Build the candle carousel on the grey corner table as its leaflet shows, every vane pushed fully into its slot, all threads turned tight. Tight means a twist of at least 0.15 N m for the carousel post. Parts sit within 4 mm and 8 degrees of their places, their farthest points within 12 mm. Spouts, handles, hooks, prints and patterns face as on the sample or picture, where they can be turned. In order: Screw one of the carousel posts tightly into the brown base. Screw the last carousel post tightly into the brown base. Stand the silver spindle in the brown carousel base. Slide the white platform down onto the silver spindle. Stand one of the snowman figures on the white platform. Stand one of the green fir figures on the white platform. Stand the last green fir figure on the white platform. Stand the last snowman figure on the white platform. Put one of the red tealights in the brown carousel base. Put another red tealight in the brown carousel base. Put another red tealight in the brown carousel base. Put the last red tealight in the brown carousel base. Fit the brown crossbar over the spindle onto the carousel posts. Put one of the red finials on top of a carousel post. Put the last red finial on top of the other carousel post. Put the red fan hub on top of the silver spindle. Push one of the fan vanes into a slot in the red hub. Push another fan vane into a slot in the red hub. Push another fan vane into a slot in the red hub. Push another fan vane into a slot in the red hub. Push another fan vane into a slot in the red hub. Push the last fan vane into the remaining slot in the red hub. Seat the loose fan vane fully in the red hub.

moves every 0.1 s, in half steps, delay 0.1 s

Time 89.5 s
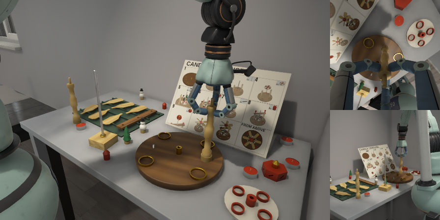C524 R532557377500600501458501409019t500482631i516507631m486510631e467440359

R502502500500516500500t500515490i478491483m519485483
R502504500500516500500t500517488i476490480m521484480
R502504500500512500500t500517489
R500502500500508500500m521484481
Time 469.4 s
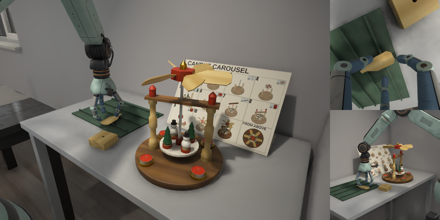C524 R443586440500600500400500498062t500461646i534520647m467519646e438463377

R500532498
R500532498
R500526500
R500520500
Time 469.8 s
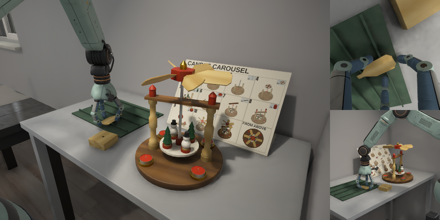C524 R443592439500600500400500498062t500461646i534520647m467519646e438467380

R500516500
R500508500
Rm499501501
hold
hold
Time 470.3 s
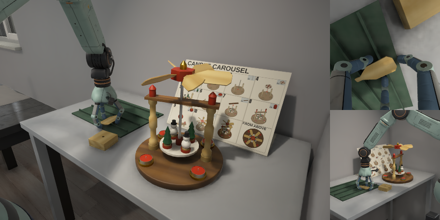C524 R443594439500600501400500498062t500461646i534520647m467519646e439468380

R500500498
R500496498
Rm499502501
hold
Rm500501500
hold
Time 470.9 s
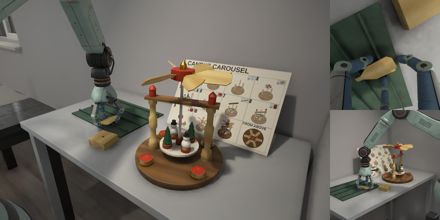C524 R443593439500600500400500498063t500461646i534520647m465520647e439468380

Rt500505500i494497499m506497499
Rt500501500i498499499m503499499
Rt500503500i495497499m505497499
Rt500503500i496498500m505497499
hold
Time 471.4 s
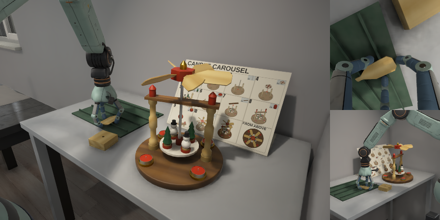C524 R443593439500600500400500498054t500465646i529517646m468517646e439468380

Rm505498499
Rt500503499i497498499m505498499
hold
R500498500
R500496500t500502500
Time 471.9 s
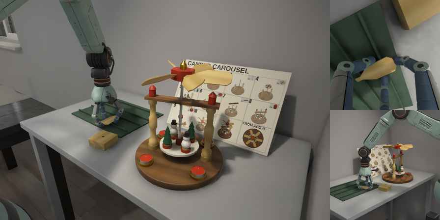C524 R443593439500600500400500498049t500467646i527516646m471516646e438468380

R500490500
R498480500
R498468500
R500464500
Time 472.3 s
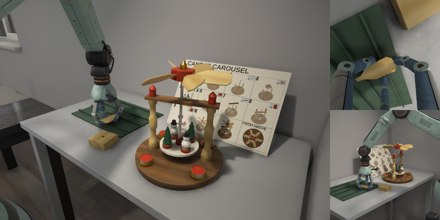C524 R443590439500600500400500498049t500467646i527516646m472516646e438465378

R500464500
R500478500
hold
hold
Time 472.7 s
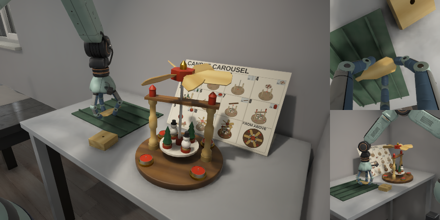C524 R443584439500600500400500498049t500467646i527516646m472516646e438462376

R511484489496512502500i498499500m502497500
R522462472490524503500
R538438453484538505500
R547424441480546504500
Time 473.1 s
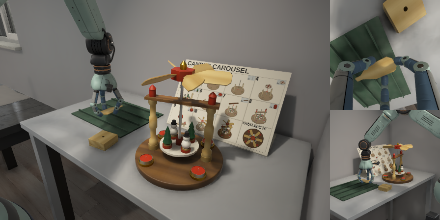C524 R446578435498600495401499511049t500467646i527516646m471516647e441457372

R549416436478552504500
R551412434474554502500
R553410432472554500500
R551412434470552498500
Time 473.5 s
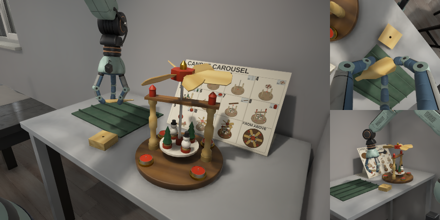C524 R456560420491598481412501548049t500467646i527516646m471515647e446448363

R551412434468552494500
R551414434469552492500
R551414434469550490500
R551414434467550489500
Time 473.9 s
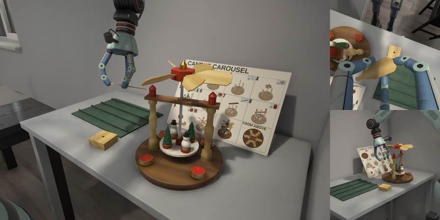C524 R467541405484592465438518576049t500467646i527516646m471515647e450442355

R553414434467548487500
R551418436467544485500
R538436451473534488500
R525456468481524490500
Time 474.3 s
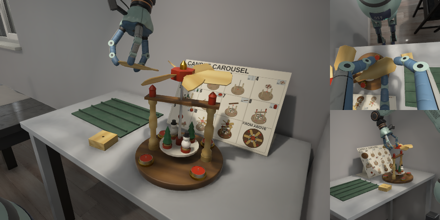C524 R478523391478585452469541586049t500467646i527516646m471515647e453440350

R513478483
R504494494496502498500
hold
R500502500498500500500
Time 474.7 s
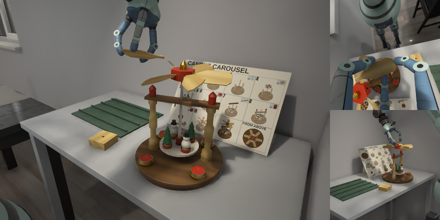C524 R480518387477582448477547585049t500467646i527516646m471515647e454439349

R502504502
R505514510
R508528521500498498500
R512540531
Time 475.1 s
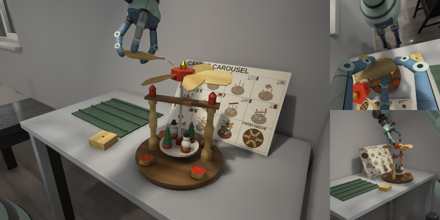C524 R481520389477582447477548585049t500467646i527516646m471515647e455442352

R513544533502496498500
R516538527
R517526515
R516514505
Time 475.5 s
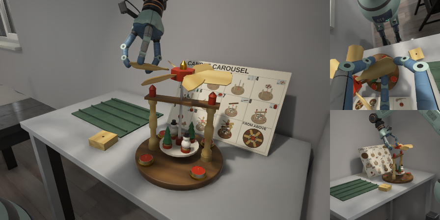C524 R484529395479582447475547584049t500467646i527516646m471515647e458448357

R512504499
hold
hold
R500500500
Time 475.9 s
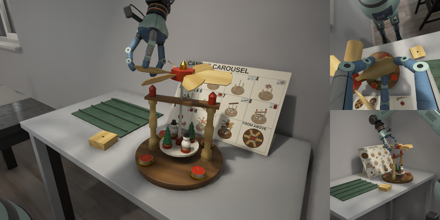C524 R486530395479583448475547585049t500467646i527516646m471515647e459448357

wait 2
R502500498
R504500498
R506500498
R506500498
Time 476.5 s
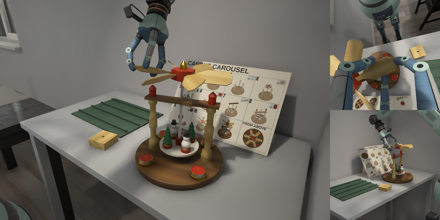C524 R486530395479583448475547585049t500467646i527516646m472516647e459449357

R506500498
R504500498
hold
hold
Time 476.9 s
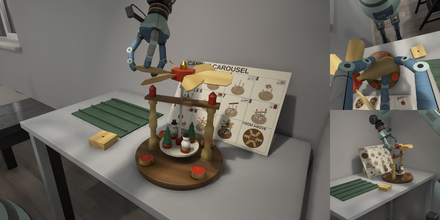C524 R487530395479583448475547585049t500467646i528516646m472516647e459449357

R506502496t500504499i496497499m503496498
R511502493m504496498
R513502493502500498500
R513500493i495497499
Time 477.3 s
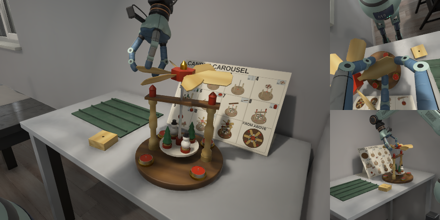C524 R488530394479583448476547585048t500468646i528516647m473516646e460448357

R513500491m502495499
R513502493502500500500i494497498
hold
R506500496
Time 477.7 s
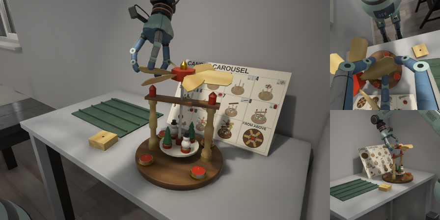C524 R490530393479584449476546586049t500468646i529516647m473516646e460448356

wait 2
R502500500
R500500500502502502500
R504498498502504506500
R508498495502504506500
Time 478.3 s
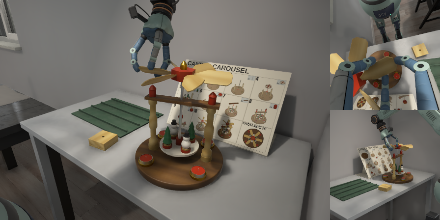C524 R490530393478584450476545586048t500468646i528516646m472516646e461448356

R508498495502504504500
Ri494498499
hold
hold
